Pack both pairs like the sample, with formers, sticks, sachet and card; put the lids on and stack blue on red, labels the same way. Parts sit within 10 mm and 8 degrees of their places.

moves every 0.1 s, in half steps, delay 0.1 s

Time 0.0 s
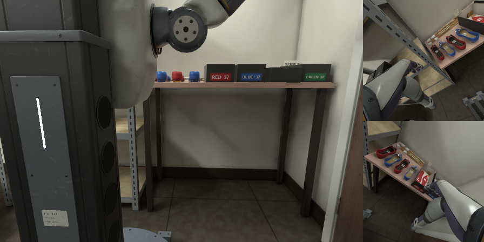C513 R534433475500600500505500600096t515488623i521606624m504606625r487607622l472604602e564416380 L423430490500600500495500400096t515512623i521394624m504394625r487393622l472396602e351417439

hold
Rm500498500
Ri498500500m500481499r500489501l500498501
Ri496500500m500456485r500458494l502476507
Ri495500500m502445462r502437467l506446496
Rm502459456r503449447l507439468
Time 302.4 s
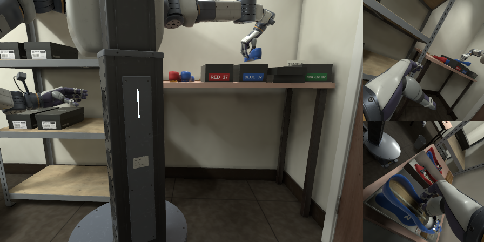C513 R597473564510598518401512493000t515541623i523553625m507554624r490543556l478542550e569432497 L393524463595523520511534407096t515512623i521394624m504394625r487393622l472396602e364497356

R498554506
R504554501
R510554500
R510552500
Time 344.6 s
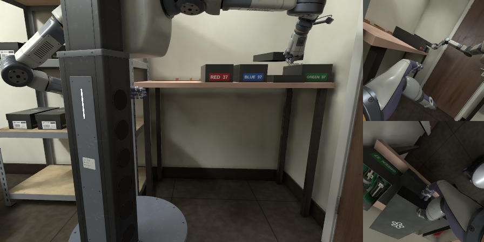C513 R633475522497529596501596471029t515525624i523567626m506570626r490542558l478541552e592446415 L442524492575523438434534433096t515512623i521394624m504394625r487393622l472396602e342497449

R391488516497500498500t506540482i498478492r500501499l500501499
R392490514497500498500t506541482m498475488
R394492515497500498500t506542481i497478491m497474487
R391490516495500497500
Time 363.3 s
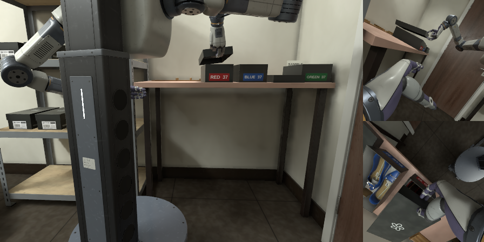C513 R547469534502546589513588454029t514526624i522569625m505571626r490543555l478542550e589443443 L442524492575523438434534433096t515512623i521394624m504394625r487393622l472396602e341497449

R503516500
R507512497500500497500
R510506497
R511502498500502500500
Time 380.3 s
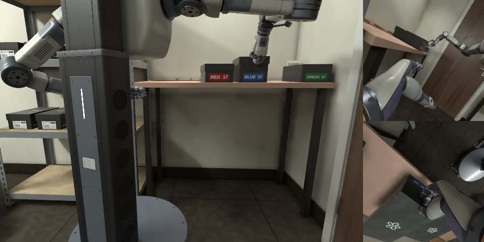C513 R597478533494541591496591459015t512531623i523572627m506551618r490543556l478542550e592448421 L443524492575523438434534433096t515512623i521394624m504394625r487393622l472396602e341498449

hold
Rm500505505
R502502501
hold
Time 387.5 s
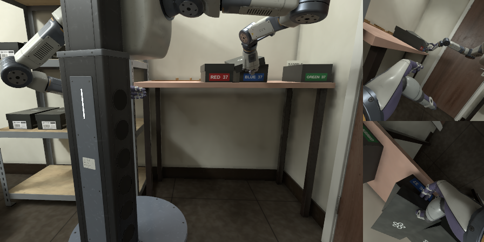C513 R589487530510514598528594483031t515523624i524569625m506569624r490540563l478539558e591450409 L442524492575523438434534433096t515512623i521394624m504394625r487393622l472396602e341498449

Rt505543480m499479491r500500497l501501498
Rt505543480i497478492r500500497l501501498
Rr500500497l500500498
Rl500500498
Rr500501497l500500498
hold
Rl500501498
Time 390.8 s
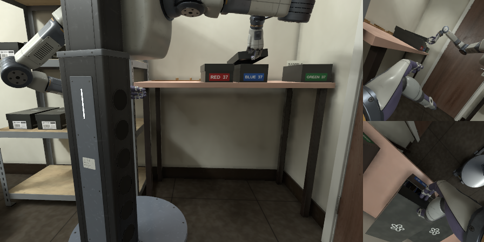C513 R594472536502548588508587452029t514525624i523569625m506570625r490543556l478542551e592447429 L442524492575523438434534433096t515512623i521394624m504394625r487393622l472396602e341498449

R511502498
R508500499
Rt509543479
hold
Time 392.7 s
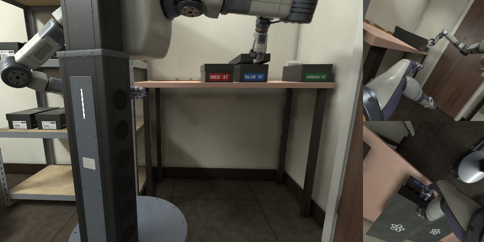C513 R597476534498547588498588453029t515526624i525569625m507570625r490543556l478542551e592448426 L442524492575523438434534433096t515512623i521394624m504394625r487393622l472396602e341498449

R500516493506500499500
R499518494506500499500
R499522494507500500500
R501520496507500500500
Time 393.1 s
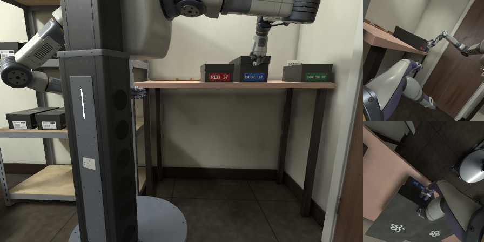C513 R597479533498544590498590456029t515526624i525569625m507570625r490543556l478542551e592449422 L442524492575523438434534433096t515512623i521394624m504394625r487393622l472396602e341498449

R500514497
hold
hold
hold
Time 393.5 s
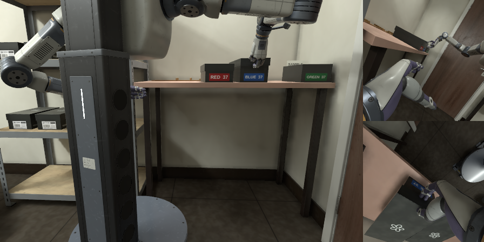C513 R597481533498541591498591459029t515526624i525569625m507570625r490543556l478542551e592450420 L442524492575523438434534433096t515512623i521394624m504394625r487393622l472396602e341498449

R500514500503500500500
R500530500504500501500
R500540497504500501500
R501534496t508542480m498478490
R499522480503500500500
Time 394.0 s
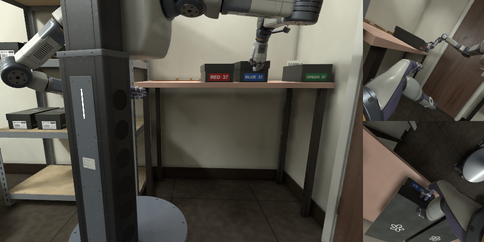C513 R597486533498540592497592460029t515526624i525569625m507570625r490543556l478542551e592451419 L442524492575523438434534433096t515512623i521394624m504394625r487393622l472396602e341498449

R499508460
R501500444
R500500441
R500500441
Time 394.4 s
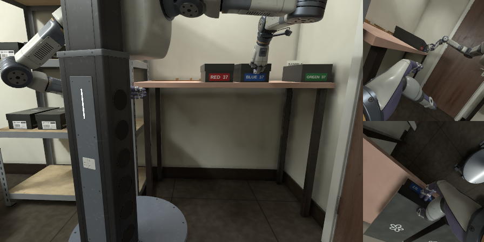C513 R597489527498538592498592462029t516526624i525569625m506569625r490543556l478542551e591450411 L442524492575523438434534433096t515512623i521394624m504394625r487393622l472396602e341498449

R499500443i496476491m499480491
R499500443
R499500443
R501500444
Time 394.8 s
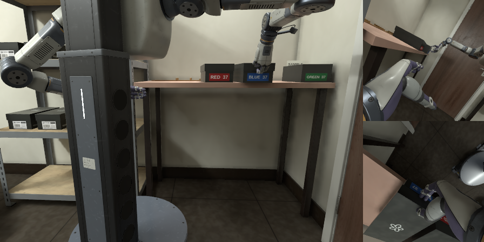C513 R597489515498538592498592462028t516526624i524569625m506569625r490543556l478542551e590445400 L442524492575523438434534433096t515512623i521394624m504394625r487393622l472396602e341498449

R499500446
R500500448
R500500456
R500500473
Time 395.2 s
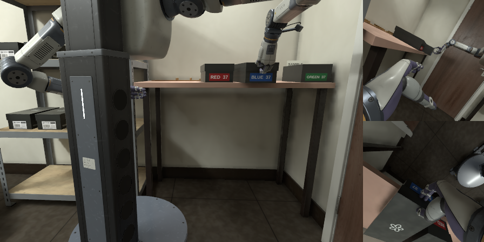C513 R597489504498538592498592462028t516525624i524569625m506569625r490543556l478542551e586439390 L442524492575523438434534433096t515512623i521394624m504394625r487393622l472396602e341498449

R501500488
hold
hold
Rt503523493i498487496m499490496
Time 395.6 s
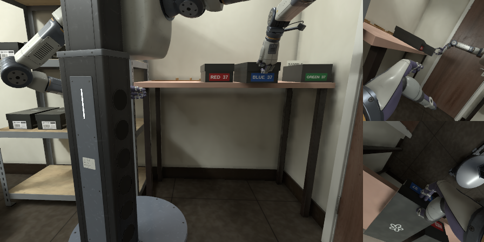C513 R597489501498538592498592461028t516525624i524569625m506569625r490543556l478542551e585438387 L442524492575523438434534433096t515512623i521394624m504394625r487393622l472396602e341498449

Rt500499500i500499500m500499500
Rt500498500i500502500m500502500
Rt500497500i500505500m500504500
Rt500494500i500507500m500506500r500499502l500499501
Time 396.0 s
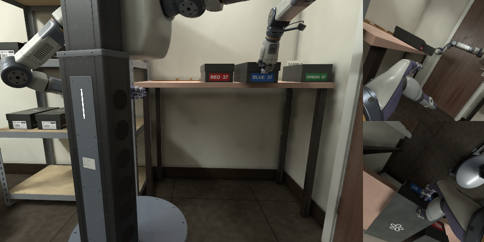C513 R597489501498539592497592461032t516523624i524569625m506570625r490543556l478542551e585438387 L442524492575523438434534433096t515512623i521394624m504394625r487393622l472396602e341498449

Rt500495500m500505500r501496503l501498505
Rt500498500i499500500m500501500r500499505l500499503
Rt500501500m500498500r500499503l501498505
R500494493r500501505l501499504
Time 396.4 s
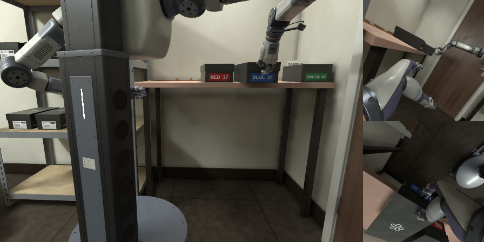C513 R597489501498538592497592461043t516518624i524576625m506576625r490540559l478540555e585437387 L442524492575523438434534433096t515512623i521394624m504394625r487393622l472396602e341498449

R499486477i500499500
R499478467t499501500r500501503
R500474466r500500502l500500501
R500480476
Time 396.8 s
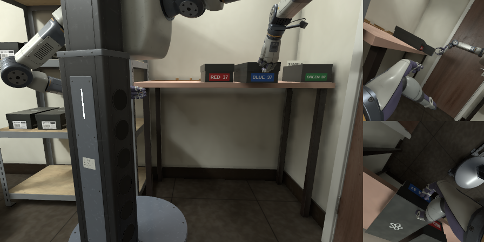C513 R597487497498538592497592461039t516520624i524573625m506574625r490541564l479539558e583435383 L442524492575523438434534433096t515512623i521394624m504394625r487393622l472396602e341498449

R501490488l500500501
Rr500499501
hold
hold
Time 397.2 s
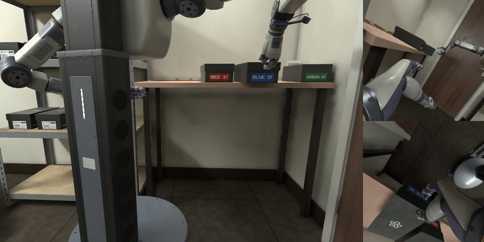C513 R597484494498539592497592461038t515520624i524573625m506573625r490540566l478539560e582433380 L442524492575523438434534433096t515512623i521394624m504394625r487393622l472396602e341498449

hold
R498500503 B500500499
R497500508500498500500 B499500498
R495500514 B498499496
R494500518500498500500 B497499494
R494500523500496500500 B497499491
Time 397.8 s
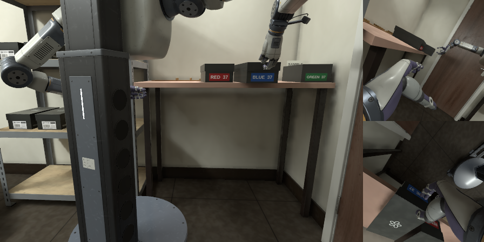C513 R596484494498539592498592461038t515520624i524573625m506573625r490540566l479539560e582434380 L443524492574523437433534434096t515512623i521394624m504394625r487393622l472396602e341498449

R492500529 B497499490
R489500536500496500500 B496498488
R487500540500494500500 B495498487
R487500542500494500500 B494498485
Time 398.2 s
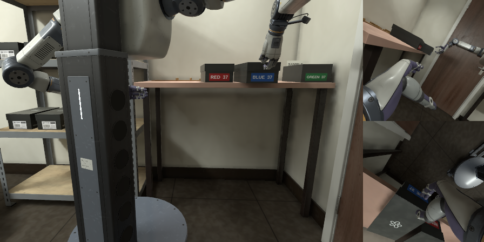C513 R597484494498539592497592461038t515520624i524573625m506573625r490540566l479539560e584437380 L445524491573523435432534435096t515512623i521394624m504394625r487393622l472396602e342498450

R485500546500494500500 B494498484
R480500552500492500500 B493497482
R481500558500492500500 B493497480
R480500559500492500500 B492497479
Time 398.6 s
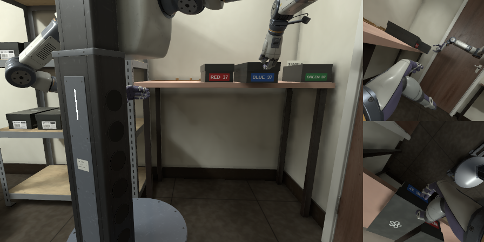C513 R596484494498539592498592461038t515520624i524573625m506573625r490540566l479539560e585442380 L447524488569523432429534439096t515512623i521394624m504394625r487393622l472396602e343498453

R478500563500492500500e520522561 B492496479
R475500566500490500500 B492496478
R476500569500490500500 B492496477
R475502570500490500500 B491495476
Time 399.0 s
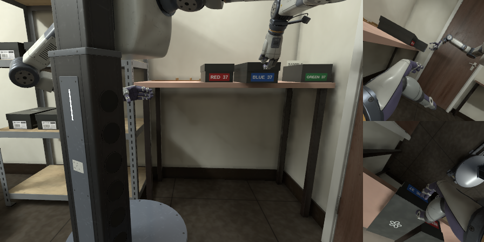C513 R597484494498539592498592461038t515520624i524573625m506573625r490540566l479539560e587447380 L451524484565523428425534443096t515512623i521394624m504394625r487393622l472396602e345498455

R473500572500490500500 B491495475
R472500574500490500500 B491495474
R471500572500490500500 B491495474
R470500577500490500500 B491495474
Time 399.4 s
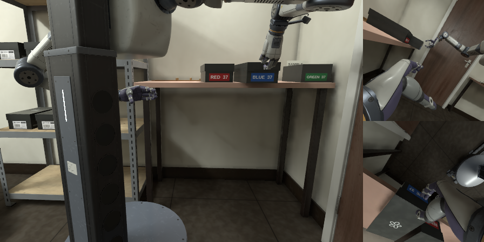C513 R597484494497539592497592461038t515520624i524573625m506573625r490540566l479539560e587452380 L456524480560523423421534449096t515512623i521394624m504394625r487393622l472396602e348498459

R471500575500490500500 B491494474
R470500574500490500500 B491494475
R471502575500490500500 B491494475
R470498574501490498500 B492494475
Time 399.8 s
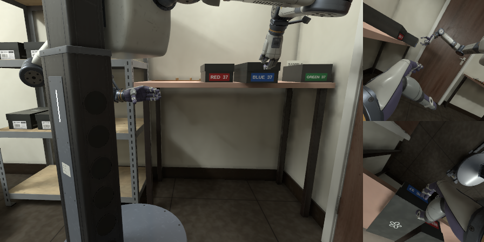C513 R597484494498539592497592461038t515520624i524573625m506573625r490540566l479539560e586455381 L461524475554523419418534455096t515512623i521394624m504394625r487393622l472396602e351498461

R469498571500490500500 B492494475
R470502570500490500500 B492494476
R471500568500490500500 B493494476
R474500565500492500500 B493494478
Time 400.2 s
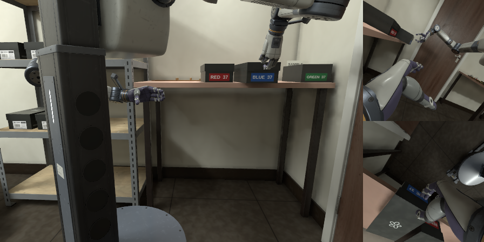C513 R597484494497539592497592461038t515520624i524573625m506573625r490540566l479539560e585456381 L465524470548523416415534461096t515512623i521394624m504394625r487393622l472396602e355498464

R474500560500492500500 B493495479
R473500559500492500500 B494495480
R476498554501492498500 B495495481
R479500551500494500500 B495495482
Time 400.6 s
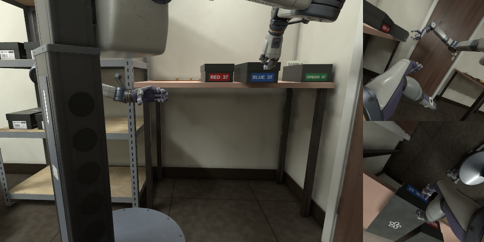C513 R597484494498539592497592461038t515520624i524573625m506573625r490540566l479539560e582457382 L469524465543523413412534466096t515512623i521394624m504394625r487393622l472396602e358498466

R481502548500494500500 B495495483
R481500541500494500500 B496496485
R483500537500494500500 B496496487
R486500534500496500500 B497497489
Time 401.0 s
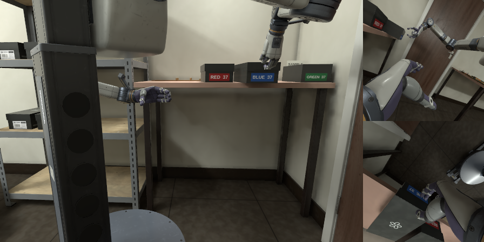C513 R597484494498539592497592461038t515520624i524573625m506573625r490540566l479539560e580457382 L472524461539523411411534470096t515512623i521394624m504394625r487393622l472396602e361498468

R488500528 B497497491
R489500522500498500500 B498498492
R493500517500498500500 B499498494
R495500511 B499499496
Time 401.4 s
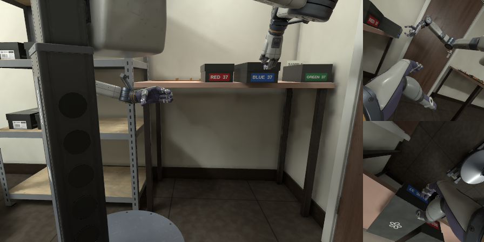C513 R597484494498539592497592461038t515520624i524573625m506573625r490540566l479539560e579456382 L473524459536523410410534473096t515512623i521394624m504394625r487393622l472396602e363498468

R497500508500498500500
hold
hold
hold
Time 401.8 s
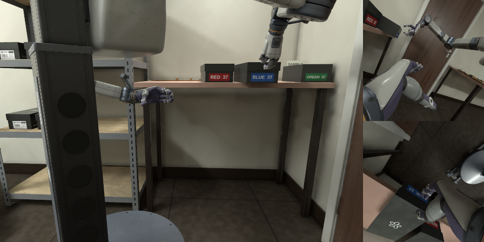C513 R597484494498539592498592461038t515520624i524573625m506573625r490540566l479539560e578456382 L474524458535523409410534473096t515512623i521394624m504394625r487393622l472396602e364498469

R500500500
Re494524505
Re487546515
Re479562522
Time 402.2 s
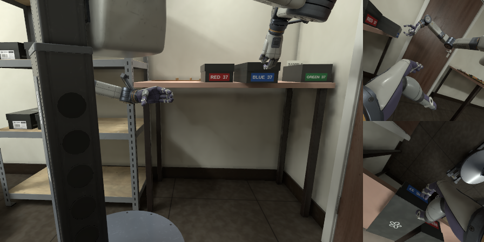C513 R597483494498539592498592461038t515520624i524573625m506573625r490540566l479539560e578457383 L474524458535523409410534473096t515512623i521394624m504394625r487393622l472396602e364498469

Re476560527
Re472560529
Re471554531
Re468550534
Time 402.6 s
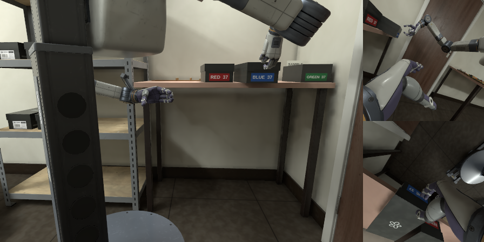C513 R597484494498539592497592461038t515520624i524573625m506573625r490540566l479539560e573469388 L474524458535523409410534473096t515512623i521394624m504394625r487393622l472396602e364498469

Re463548538
Re461544541
Re460538543
Re459534544
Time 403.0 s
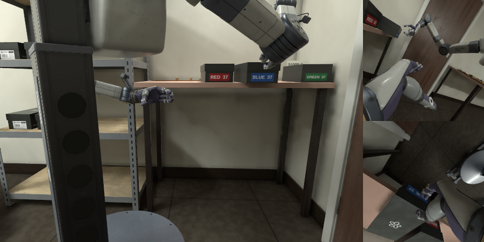C513 R597484494497539592497592461038t515520624i524573625m506573625r490540566l479539560e566479395 L474524458535523409410534473096t515512623i521394624m504394625r487393622l472396602e364498469

Re455530546
R499502502e462522539
Re479510522
hold
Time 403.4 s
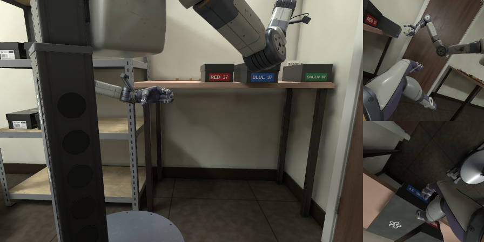C513 R597484494497539592497592461038t515520624i524573625m506573625r490540566l479539560e558485404 L474524458535523409410534473096t515512623i521394624m504394625r487393622l472396602e364498469

hold
Ri500501500
Rt500491501i500512499m500506500r500500503
Rt499472499i500532495m500522498r499504521l501497508
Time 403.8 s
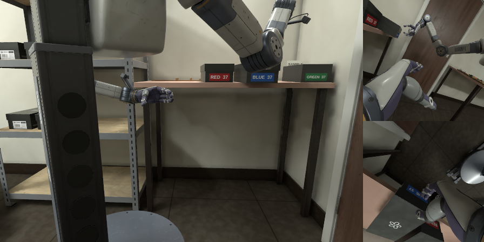C513 R597484494498539592497592461039t515520624i524574625m506574625r490540566l479539560e557485404 L474524458535523409410534473096t515512623i521394624m504394625r487393622l472396602e364498469

Rt500456491i498544488m499540492r496531545l498511534
Rt499457485i497539486m498544487r494575540l493549544
Rt500470483i498526486m498535485r496580519l490585515
Rt500486489i499513491r501559494l491571493
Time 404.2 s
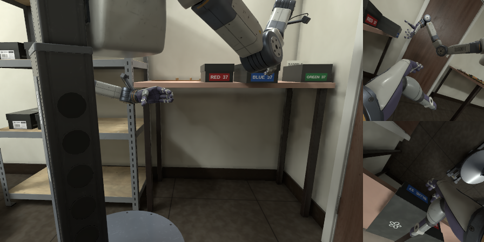C513 R597484494498539592497592461096t514473615i522621613m505617616r485589616l474566604e557485404 L474524458535523409410534473096t515512623i521394624m504394625r487393622l472396602e364498469

Rt501494494l496539478
Rr502510494l500511489
R496508495502500497500l501505494 L508494499
R484530484515500486500l501502498e495548448 L534478497506500499500
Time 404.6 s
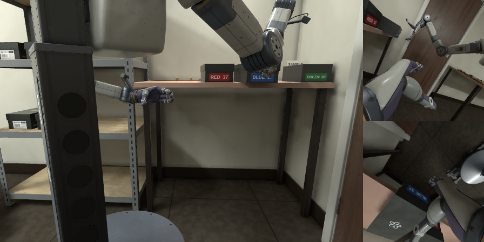C513 R597484494498539592498592461096t515464607i521630607m504630609r487629605l469624585e557485404 L474524458535523409410534473096t515512623i521394624m504394625r487393622l472396602e364498469

R469556471527498475500e488582396 L567460496511500495500
R454580458539494466500e464610361 L596442492516500494500
R446592452548490460500 L612434491519498494500
R443596452552486458500 L619428491521498495500
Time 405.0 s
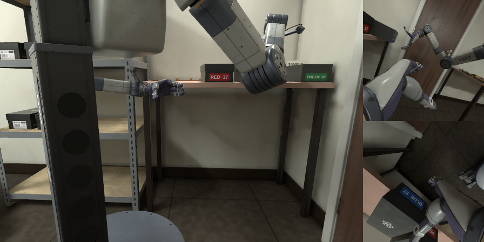C513 R590495488501520598516597480096t515464607i521630607m504630609r487631605l469625583e554499387 L488516457536530411411538477096t515512623i521394624m504394625r487393622l472396602e370502475

R454584458554482465500 L619426491521498495500
R479562471556480481500 L616428492521498495500
R506540485558482497500 L616430492520496497500
R537508504557486516500 L618430493520496497500e636512564
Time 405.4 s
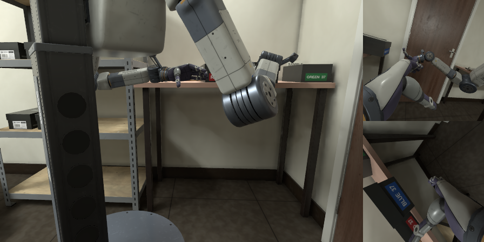C513 R582509481490483598534592520096t515464607i521630607m504630609r487631605l469625583e538516362 L512502455538541417412544482096t515512623i521394624m504394625r487393622l472396602e389507492

R558482519556490532500e505498538 L621428492520496497500e648514544
R570458530552494541500e500500576 L622428491521496498500e657512523
R563456532548496544500 L622428494523496499500
R548462526537498534500 L622430498526496501500
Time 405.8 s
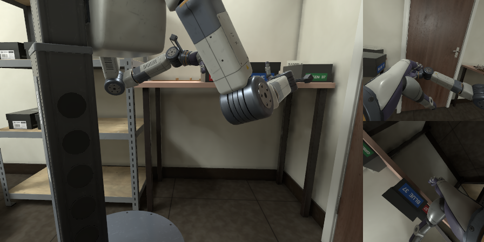C513 R593503484493446584513583555096t515464607i521630607m504630609r487631605l469625583e537516366 L536488454540551424413548487096t515512623i521394624m504394625r487393622l472396602e418510502

R531474519524500525500e502492546 L622434508530496502500
R517486510512502514500e504494518 L624438522538496505500
L621448540546494508500
L616458561555492512500
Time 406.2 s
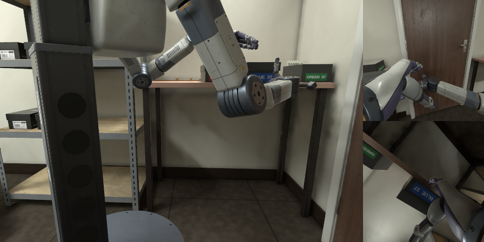C513 R599498487502433574501574567096t515464607i521630607m504630609r487631605l469625583e537515377 L560476457540568438412548496096t515512623i521394624m504394625r487393622l472396602e450502506

L605472577562490517500
L590488591564488521500
L579500600564486524500
L568508602564482528500
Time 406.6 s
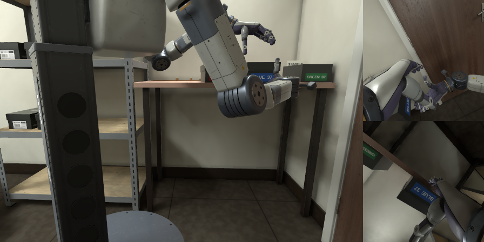C513 R599498487502433574501574567096t515464607i521630607m504630609r487631605l469625583e537515377 L580472473533591474407536508096t515512623i521394624m504394625r487393622l472396602e472480511

L565512602561480531500
L560516599558478532500
L556516594554476531500
L543514574541478525500
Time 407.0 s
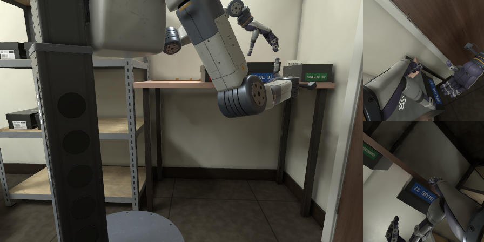C513 R599498487502433574501574567096t515464607i521630607m504630609r487631605l469625583e537515377 L592474495513598517401512505096t515512623i521394624m504394625r487393622l472396602e485461509

L530510551529484518500
L515508528516492509500
hold
hold
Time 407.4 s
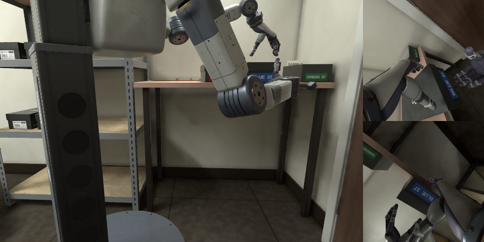C513 R599498487502433574501574567096t515464607i521630607m504630609r487631605l469625583e537515377 L597476505500594534400502497096t515512623i521394624m504394625r487393622l472396602e494451501

hold
R499500504 L500502500
R501500530e516488516 L500512500
R501500557e522480538 L499522502
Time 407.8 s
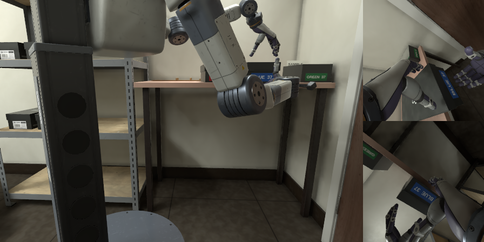C513 R599498488502433574501574567096t515464607i521630607m504630609r487631605l469625583e538515377 L597476505501594534400502497096t515512623i521394624m504394625r487393622l472396602e494451501

R503498576 L500528503
R501498582 L500528503
R500494579 L500516500
R500490566 L498506499
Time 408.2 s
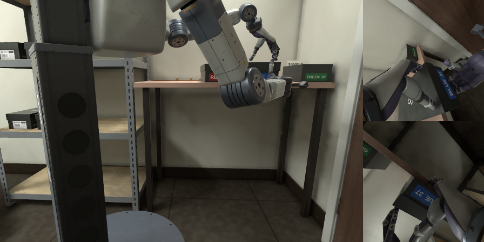C513 R599498503502433574501574567096t515464607i521630607m504630609r487631605l469625583e541510387 L597481505501594534400502497096t515512623i521394624m504394625r487393622l472396602e493454501

R500482544
R500476524
R501470508
R500466503 L500498500
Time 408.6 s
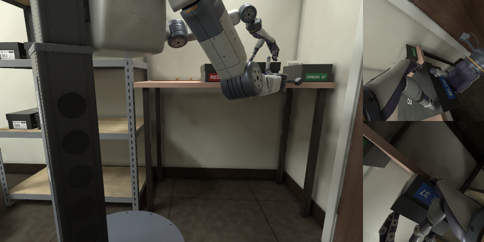C513 R599494511502433574501574567096t515464607i521630607m504630608r487631605l469625583e542506396 L597481505501594534400502497096t515512623i521394624m504394625r487393622l472396602e493454501

R500452500 L500484500
R500438500i500499501 L500466500
R500420500i500498502 L500446497
R500408503i500496504m500495503 L498432496t504500500i502500500
